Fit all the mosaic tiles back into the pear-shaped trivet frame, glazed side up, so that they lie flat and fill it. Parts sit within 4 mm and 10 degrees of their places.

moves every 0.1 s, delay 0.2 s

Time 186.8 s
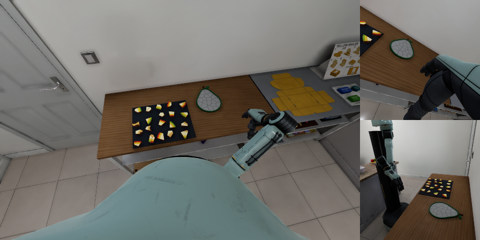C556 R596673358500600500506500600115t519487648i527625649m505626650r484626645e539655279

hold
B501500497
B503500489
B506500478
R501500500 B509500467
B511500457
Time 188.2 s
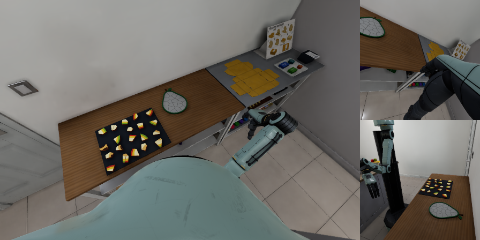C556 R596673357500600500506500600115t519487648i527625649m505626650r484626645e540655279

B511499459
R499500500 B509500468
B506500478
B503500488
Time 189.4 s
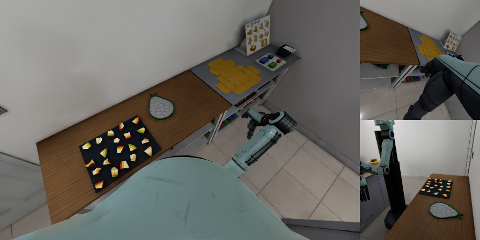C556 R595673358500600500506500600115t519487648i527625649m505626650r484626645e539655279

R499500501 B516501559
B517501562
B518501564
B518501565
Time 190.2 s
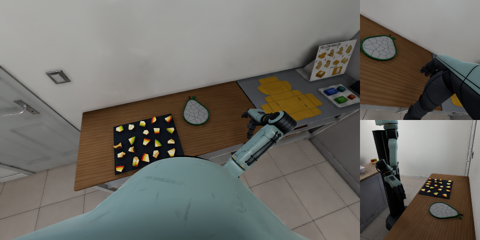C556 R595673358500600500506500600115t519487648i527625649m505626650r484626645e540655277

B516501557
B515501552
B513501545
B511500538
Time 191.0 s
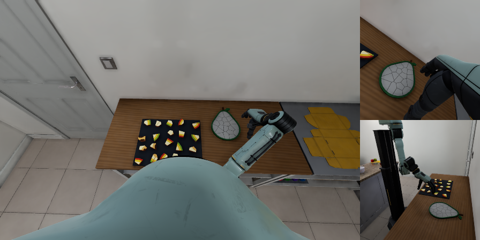C556 R595674358500600500506500600115t519487648i527625649m505626650r484626645e539655279

R501499498
hold
hold
hold
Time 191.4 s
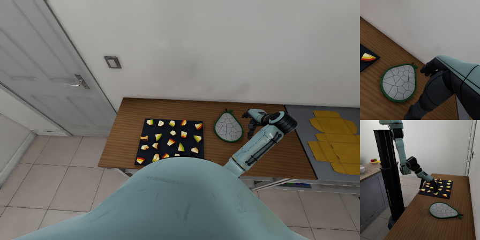C556 R596673358500600500506500600115t519487648i527625649m505626650r484626645e539655279

hold
hold
hold
hold
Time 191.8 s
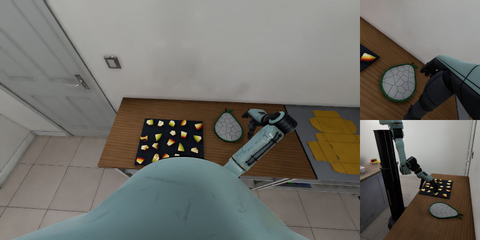C556 R596673358500600500506500600115t519487648i527625649m505626650r484626645e539655279

Ri498500500m500485500r500494501
Ri495500500m500453488r500468498
Ri494500499m502434460r501430472
Ri495500499m503447444r503432442
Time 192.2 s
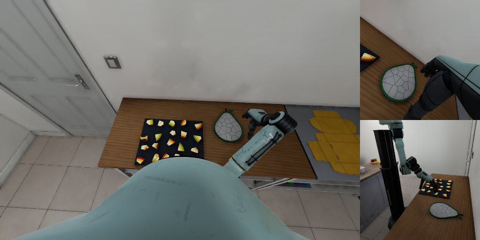C556 R596673358500600500506500600109t519487648i525625649m505605648r484615646e539655279

Rm503476455r506463443
Rr502493466
Rr500498491
Rr500499494
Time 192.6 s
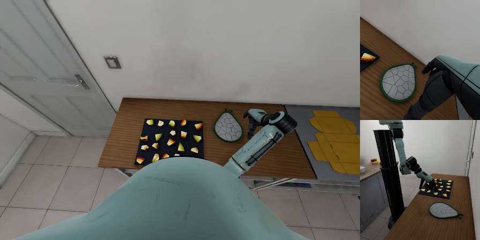C556 R596673358500600500506500600083t520487648i520625648m508553591r486549584e539655279

Rm500500499
R496500499500498500500t500503501i499490502
R489500499500495500500t500507501i499486502
R479502498500490500500t500510501i500485501
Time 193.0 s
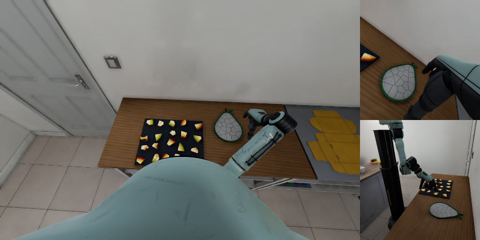C556 R595673358500600500505500600081t520487648i520623649m508553590r486548580e539655279

R469505496500484500500t500510500i500488500
R459511495500479500500t500510500i500490500
R450517494500475500500t500510500i500490500
R446523493500473501500t500511500i500489500
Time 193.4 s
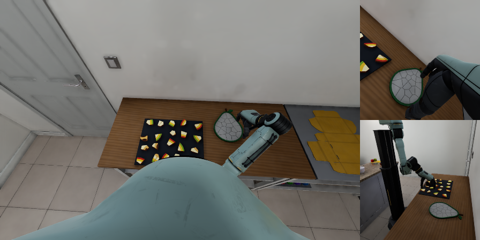C556 R582676356501600500482500598059t520500649i519604650m508553590r486548580e534658277

R444528494499472501500t500511500i500489500
R444532494499472501500t500511500i500495500
R444535493500472501500t500511500i500495500
R444536493500472501500t500511500i500496500
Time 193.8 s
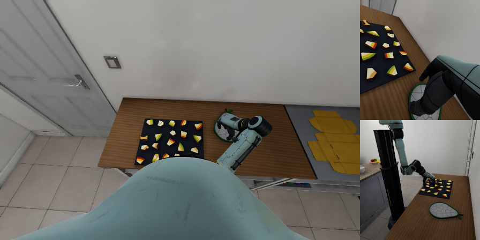C556 R558688353501600500444501583040t520514649i520592650m508553590r486548580e524662273

R444536493500472501500t500507499i501490499m500500499r500500499
R445534493500472501500t500498500i500499500m499500500r500501500
R445532493500472501500t500499500i500501500
R444528493500472501500t500504500i500497500
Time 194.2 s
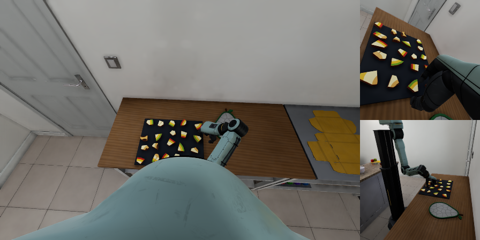C556 R534703350501600500415500552027t520523648i520585649m508553589r486548579e515665269

R445524494500472501500t501518497i502483497m500500497r500500497
R450518494500474501500t500502500i499501500m501500500r500499500
R458511495500479500500
R470507497500485500500m500500502r500500502
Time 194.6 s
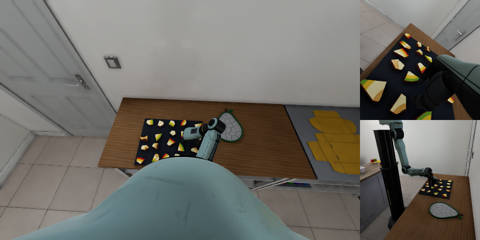C556 R510714347500600500401500513014t520532647i521578648m508553588r486549578e510665268

R481504498500491501500
R491502499500495501500
R497501499
hold
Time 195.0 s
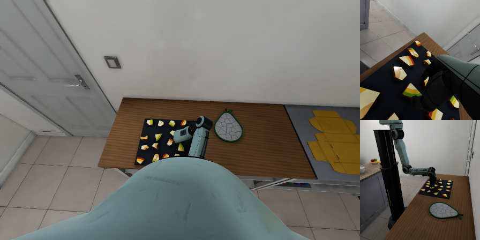C556 R501716345501600500400501496026t519525649i519587650m508553589r486549580e508665269

hold
hold
R502501501
R504503501500501500500
R503506500
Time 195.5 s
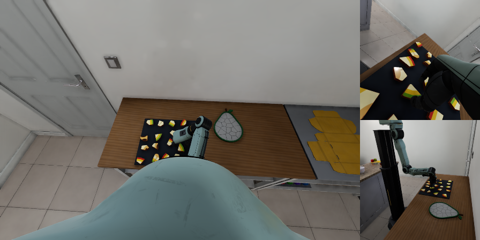C556 R501716345500600500400500496026t519525649i519588650m508553589r486549580e508665270

R501509499
R500511500
R500513500
R500511500
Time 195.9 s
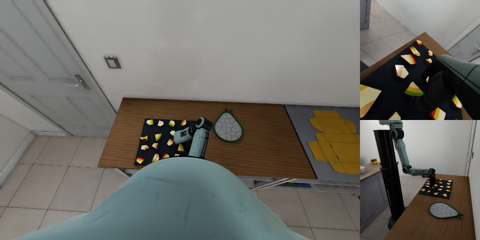C556 R502720346500600500400500497026t519525649i519588650m508553589r486549580e508665269

R500508500
hold
hold
hold
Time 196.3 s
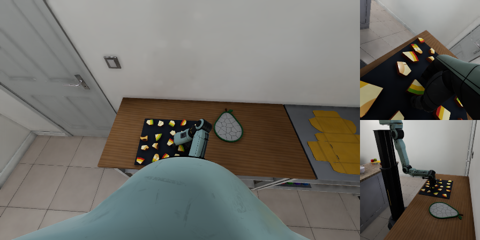C556 R502723346500600500400500497026t519525649i519588650m508553589r486549580e508665269

Rt500504500i500497500
Rt500506500i500496500
Ri500496500
Rt500504500i501496500
Rt500504500i501496500
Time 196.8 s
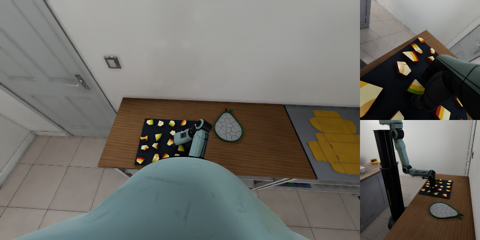C556 R502723346500600500400500497021t520529649i520585650m508552589r486549580e508665269

Ri501496500
Rt500501500i500499500
Rt500504499i500495499m500500498r500500498
Rt501508498i501491498m500500496r500500496
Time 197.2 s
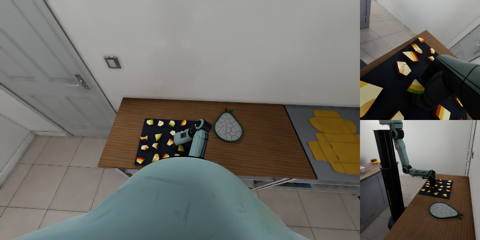C556 R502723346500600500400500497017t520531649i521583650m508552589r486549580e508665269

hold
R500499500t501510498i501490498m500500496r500500496
R500496500m500500496r500500497
R500491500m500500496r500500497
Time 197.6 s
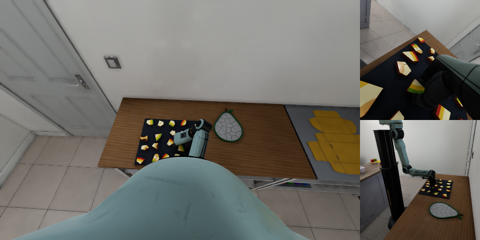C556 R502723346500600500400500497016t520532648i521581650m508553585r486549576e508665269

R500486500500501500500m500500496r500501497
R503485502500505500500i501490498m500500496r500501497
R508486504500511500500t500510498r500501497
R514490507500520500500t501511498m500500497r500501497
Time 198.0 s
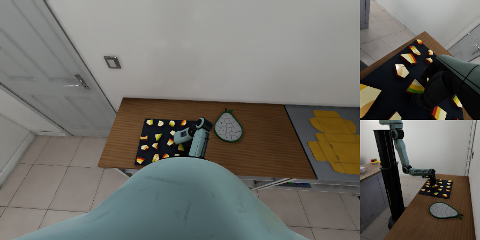C556 R502718346500600500400500500016t520532649i520581650m508553580r486549571e508665269

R519495510500528500500t501512497i502488497m500501497r500501497
R523498512500534500500r500501498
R525499514500538500500m500501499r500501499
R527500515500541500500
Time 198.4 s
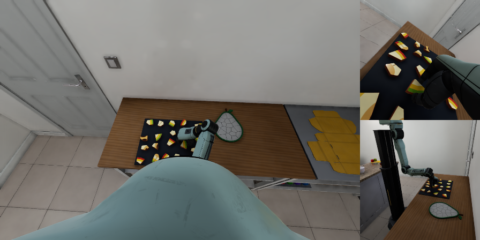C556 R510715350500600500408500539016t520533649i520581650m508554576r486551568e508666264

R528500515501542500500
R528500515501542499500
R527500515501541499500
R526500514501539499500
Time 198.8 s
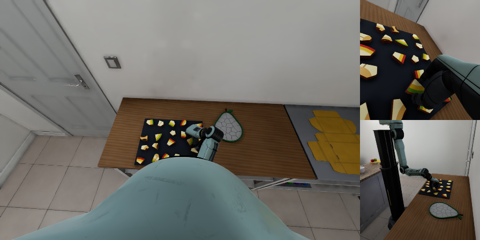C556 R522715357499600499448500585016t520533648i520581650m508554576r486551568e506667257

R525500513500537499500
R523500512500534498500
R521500512501533498500
R520500512501532499500
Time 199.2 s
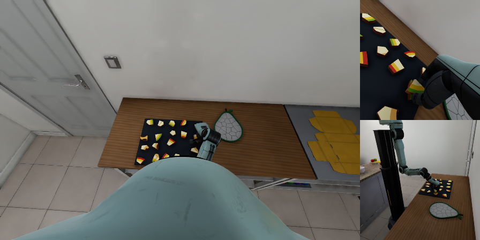C556 R533715363499600499502501600016t520533648i520581650m508554576r486551568e504667254

R520500512500531499500
R521500512500531499500
R521500512500531499500
R521500512500532498500
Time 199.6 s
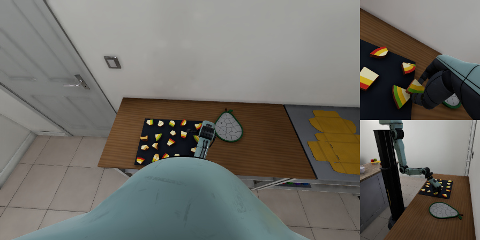C556 R542715368499600500548501588016t520533648i520581650m508554576r486551568e505667258

R522499512499533498500
R522500512499534499500
R523500514500535499500
R525500514500537499500
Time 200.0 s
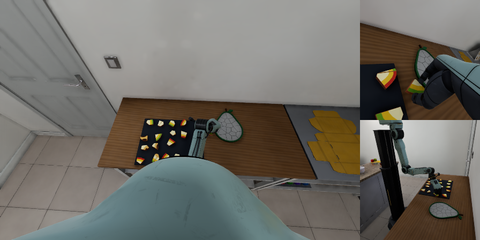C556 R552715373499600500584501554016t520533648i520581650m508554576r486551568e507665270

R525500514499537499500
R524500514499536499500
R522501513499534499500
R519503511499529500500
